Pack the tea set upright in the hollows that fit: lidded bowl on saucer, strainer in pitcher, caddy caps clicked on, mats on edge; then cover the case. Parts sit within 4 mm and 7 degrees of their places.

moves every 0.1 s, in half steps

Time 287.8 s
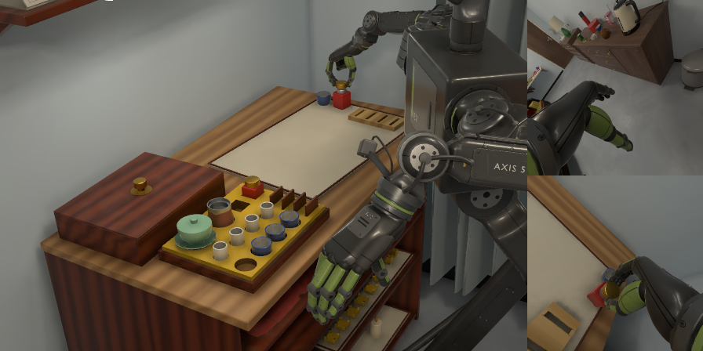C529 R548714775499600501410498544029t515522624i524566626m506566625r490542556l478542551e612652706 L525662450500600500588500548096t515512623i521394624m504394625r487393622l472396602e622625452

R500504498498500502500
R500506498498502504500
R500508498500502504500
R500510498
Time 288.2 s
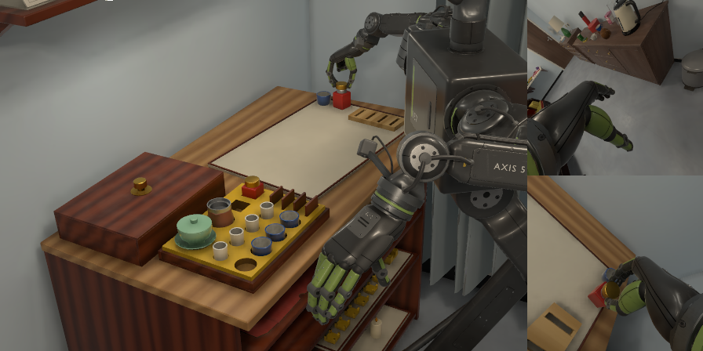C529 R548715775496600500411496545029t515522624i524566626m506566625r490542556l478542551e612653706 L525662450500600500588500548096t515512623i521394624m504394625r487393622l472396602e622625452

R500512498500500502500
R498512498
R498514500
R498512500
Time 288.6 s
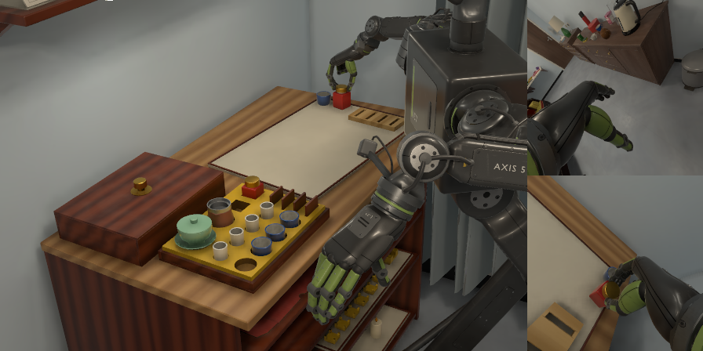C529 R548718775495600500411496545029t515522624i524566626m506566625r490542556l478542551e612655706 L525662450500600500588500548096t515512623i521394624m504394625r487393622l472396602e622625452

R500508500
R500504498
hold
hold
Rt502517496i498490497m500493497r500501500
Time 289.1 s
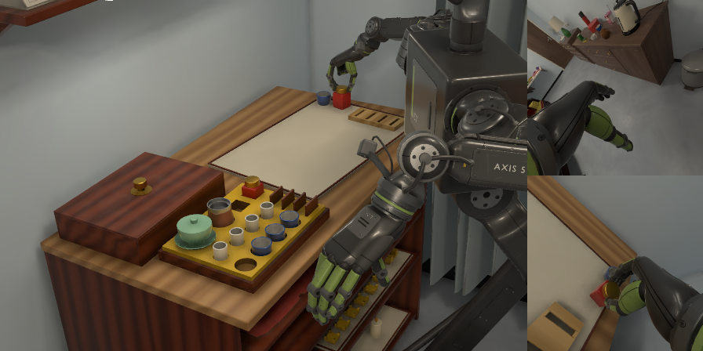C529 R548718775495600500411496545029t515522624i524566626m506566625r490542556l478542551e612655706 L525662450500600500588500548096t515512623i521394624m504394625r487393622l472396602e622625452

Rt501506499i499496499m500498499
Rt500499500i500501500m500501500r500499500
Rt500497500i500503500m500503500r500499500
Rt500495500i500505500m500505500
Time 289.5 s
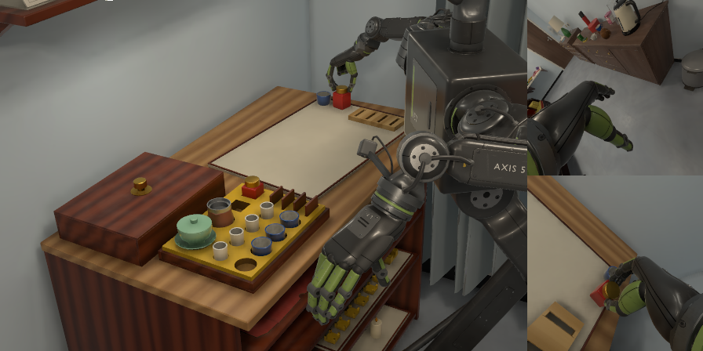C529 R548718775495600500411496545034t514519624i524569626m506568625r490542556l478542551e612655706 L525662450500600500588500548096t515512623i521394624m504394625r487393622l472396602e622625452

Rt500490500i500513500m500513500r500499504l500499504
Rt500495500i500510500m500511500l500499503
Rm500506500r500499507l501498506
Rt501502500i500500499l501499503
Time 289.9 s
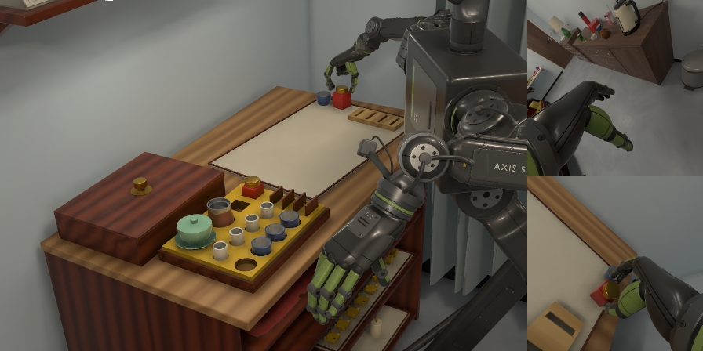C529 R548718775495600500411496545051t514513624i524580626m506579625r490540562l478540556e612655706 L525662450500600500588500548096t515512623i521394624m504394625r487393622l472396602e622625452

Ri500499500r500500504l500500503
R498498500500500498500r500500502l500500502
R496484500500500496500r500500502l501499502
R500472496502500492500l501500501
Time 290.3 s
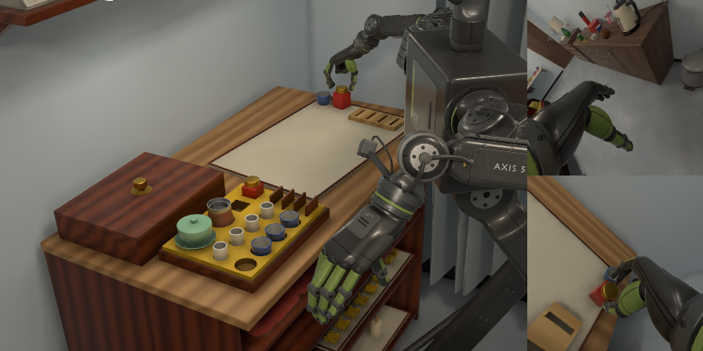C529 R548716775497600500411498545049t515515624i524579626m506579625r490540566l479539559e612654706 L525662450500600500588500548096t515512623i521394624m504394625r487393622l472396602e622625452

R521478487l500500501
R539490478l500500501
R533502482
R516508491
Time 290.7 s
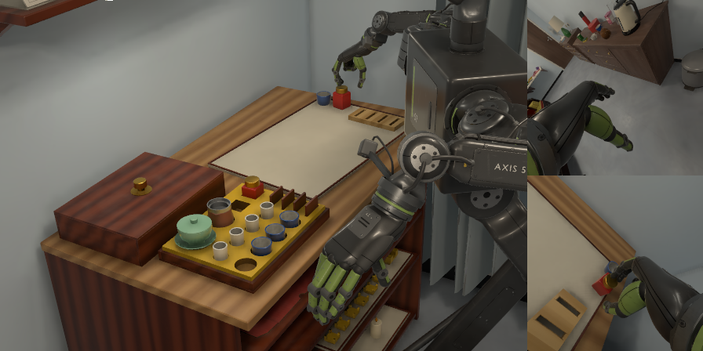C529 R555714772499600501411499545049t515515624i524579626m506579625r490540566l479539560e619651703 L525662450499600500588500548096t515512623i521394624m504394625r487393622l472396602e622625453

R502518496
R496524498
R498530500i500501500
R500536500m501501501
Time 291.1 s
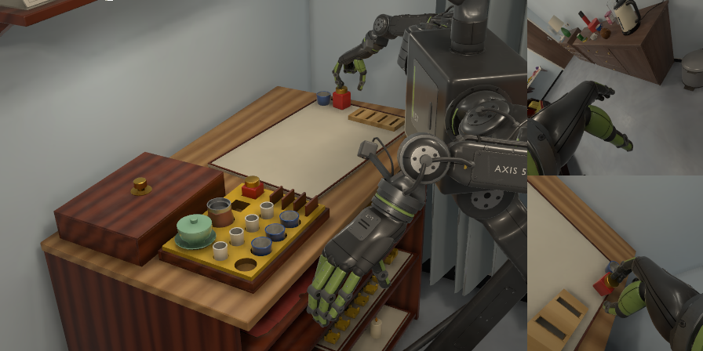C529 R554716772497600502411496546047t515515624i523577625m506578624r490540566l479539560e619653703 L525662449500600500588500548096t515512623i521394624m504394625r487393622l472396602e621625452

R500536500i501503500m501502501
R502532500i501504501
R502514500i501505501m501503502
R502494498m501503502
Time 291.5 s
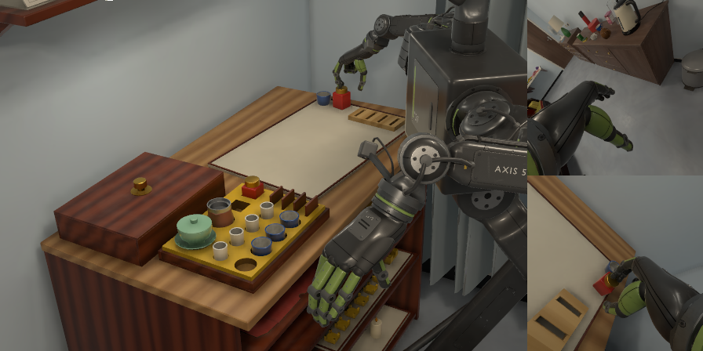C529 R555715772497600501411497545049t515515624i524579625m506579625r490540566l479539560e619653703 L525662450500600500588500548096t515512623i521394624m504394625r487393622l472396602e621625452

R498486500i501504501m501502502
R492484502i500500501
R473490511i500498500m500499499
R455494520
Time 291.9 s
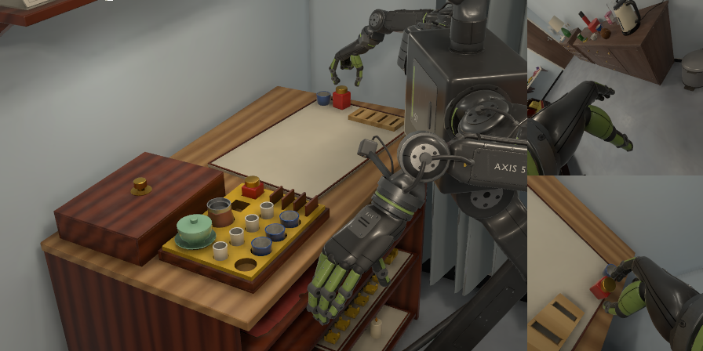C529 R551712774499600500411499545050t515515624i524580626m507580626r490540566l479539560e617651704 L525662450500600500588500548096t515512623i521394624m504394625r487393622l472396602e621625452

R463500516
hold
hold
hold
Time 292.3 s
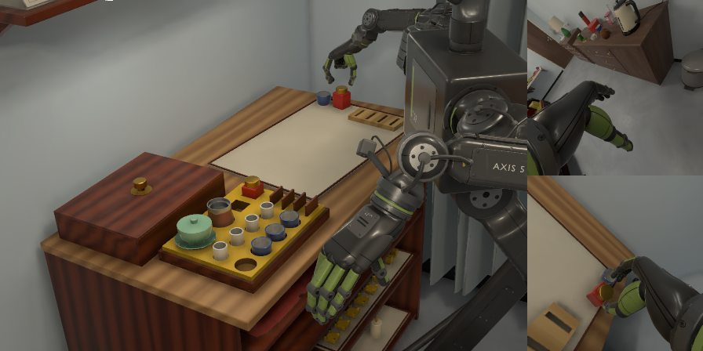C529 R548713775499600500411499545050t515515624i524579626m507579625r490540566l479539560e612651706 L525662450500600500588500548096t515512623i521394624m504394625r487393622l472396602e622625452

hold
hold
hold
R496516496
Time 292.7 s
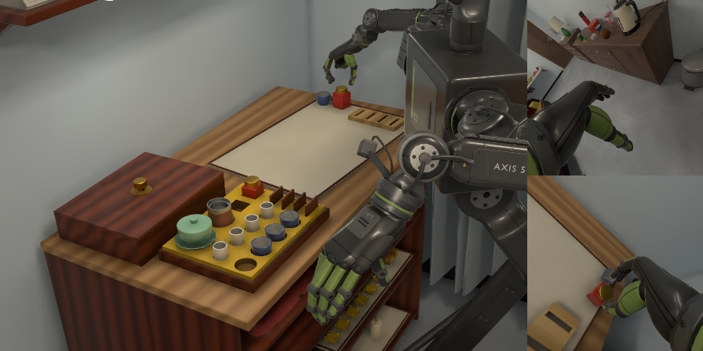C529 R548713775499600500411499545050t515515624i524579626m507579625r490540566l479539560e612651706 L525662450500600500588500548096t515512623i521394624m504394625r487393622l472396602e621625452

R496530494
R496532496500498500500
R498524500
R498514500
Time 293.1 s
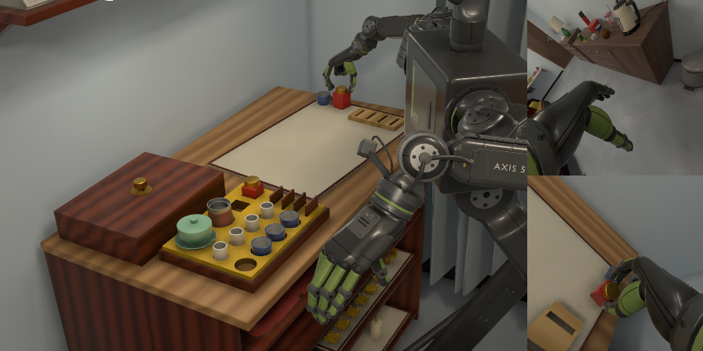C529 R548719775499600500410499544050t515515624i524579626m507579625r490540566l479539560e611653706 L525662450500600500588500548096t515512623i521394624m504394625r487393622l472396602e622625452

hold
hold
Rt500505500i500495500m500495500
hold
Ri500494500m500495500
